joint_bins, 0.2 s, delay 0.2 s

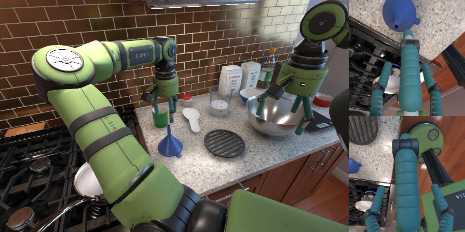R joints 125 5 -89 76 -57 101 -104, 410 46 281, 0 0 -100, 0 -100 0, 102. L joints -15 127 17 97 -54 85 -148, 418 394 206, -1 0 -100, 27 -96 0, 66. Torso joints 723. Camera -31 149 552, 74 36 -57, 41 -91 -3

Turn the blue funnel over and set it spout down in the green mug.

128 128 128 128 128 128 128 255 124 131 125 126 131 123 129 165 128
